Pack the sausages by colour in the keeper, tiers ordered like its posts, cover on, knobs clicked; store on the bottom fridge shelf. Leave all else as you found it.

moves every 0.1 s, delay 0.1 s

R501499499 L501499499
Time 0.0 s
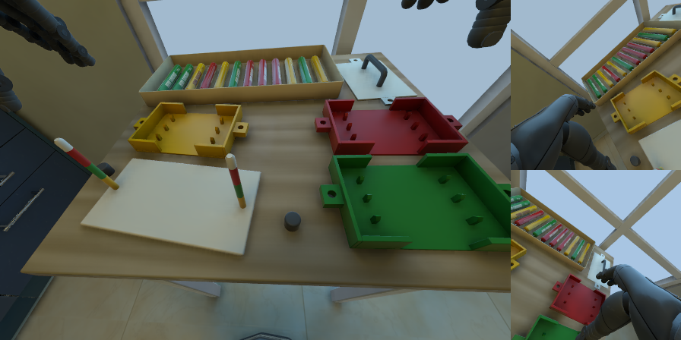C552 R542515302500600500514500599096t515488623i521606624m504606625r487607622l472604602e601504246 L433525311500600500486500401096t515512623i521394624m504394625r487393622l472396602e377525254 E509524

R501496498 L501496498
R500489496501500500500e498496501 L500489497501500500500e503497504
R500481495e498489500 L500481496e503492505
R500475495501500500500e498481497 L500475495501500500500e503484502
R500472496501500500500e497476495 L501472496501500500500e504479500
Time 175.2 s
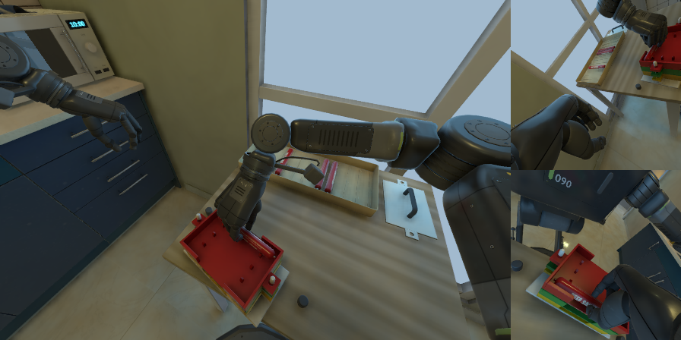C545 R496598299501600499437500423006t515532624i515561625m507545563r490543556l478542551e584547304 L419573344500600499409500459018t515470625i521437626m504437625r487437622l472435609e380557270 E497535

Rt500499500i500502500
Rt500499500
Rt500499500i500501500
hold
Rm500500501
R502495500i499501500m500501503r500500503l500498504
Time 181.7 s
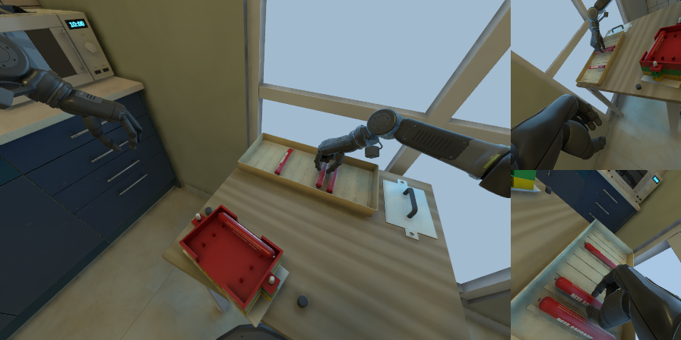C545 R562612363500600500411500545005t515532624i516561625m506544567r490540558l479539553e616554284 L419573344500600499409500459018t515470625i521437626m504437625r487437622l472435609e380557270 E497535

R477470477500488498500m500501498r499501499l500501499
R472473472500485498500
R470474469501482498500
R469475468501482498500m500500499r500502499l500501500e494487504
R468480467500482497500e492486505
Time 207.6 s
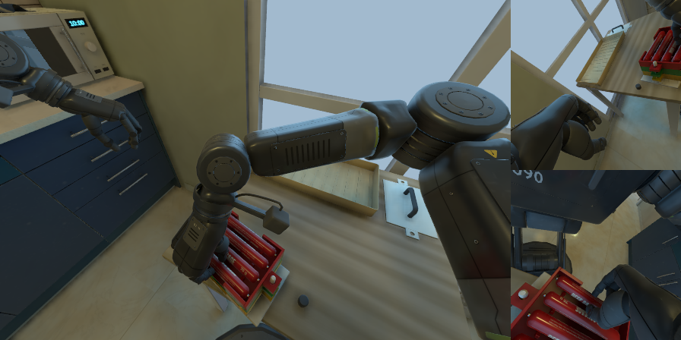C545 R483598282511599513438517423006t516532624i516562625m507545563r490543556l478542551e566537306 L419573344500600499409500459021t515472625i521433626m504439624r488438621l472435609e380557270 E497535

Lt500532497i495471496m502508462r502518456l507525460
Lm501501477r501505463l503512460
Lm500501491r500497483l500502474
Lm500501494r500499495l500499492
Lm500500496r500500498l500500498
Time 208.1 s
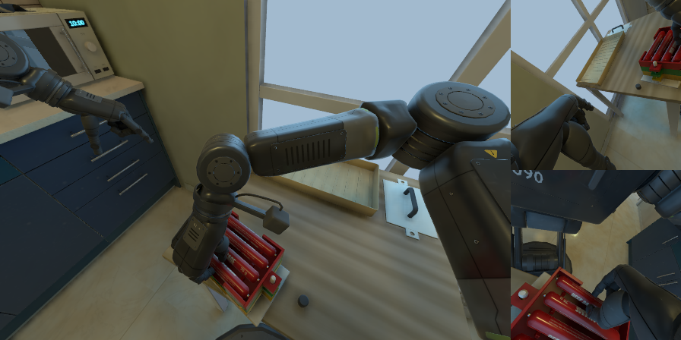C545 R483598282511599513438517423006t516533624i516562625m507545563r490543556l478542551e566537306 L419573344500600499409500459070t515511623i515395624m506457578r490460569l479461562e380557270 E497535

Lr500500498l500500498
Lr500500498
hold
Lr500500499l500500499
R501500499t501511497i502489497 Lt500496501i500504501
Rt501505499i501495499 Lt500489501i500513502
Rt500499500i499500500 Lt500485501i500517502
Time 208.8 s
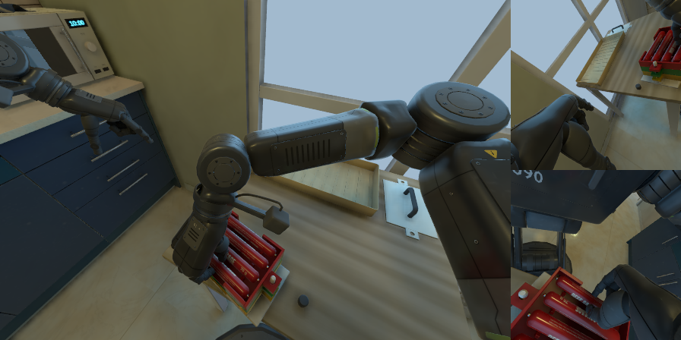C545 R483598282511599513438517424006t516533624i516563625m507545563r490543556l478542551e566537306 L419573344500600499409500459068t515509624i515397624m506457574r490460566l478461560e380557270 E497535

Ri500501500 Lt500487500i500514500
Rt500498500i500501499 Lt500489500i500511500
Rt500497500i500501499 Lt500487500i500511500
Lt500486500i500513500
Rt500496500 Lt500489500i500512500
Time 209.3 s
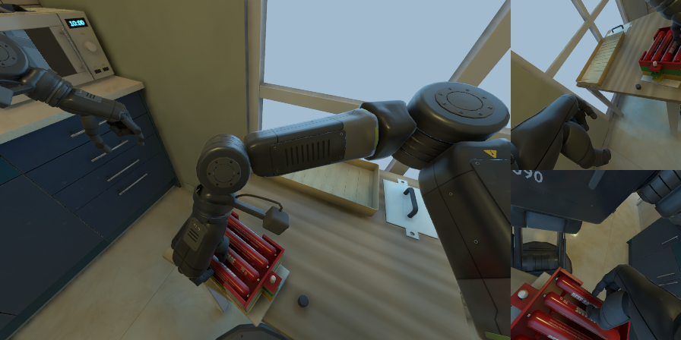C545 R483598282511599513438517423008t516532623i515565625m507545563r490543556l478542551e566537306 L419573344500600499409500459035t515488624i515420626m506457574r490460566l478461560e380557270 E497535

Lt500491500i500512500
Rt500495501 Lt500492500i500505500
Rt500495501 Lt501492500i500505500
Rt500494501 Lt501496499i501507499
Lt500501500i500501500
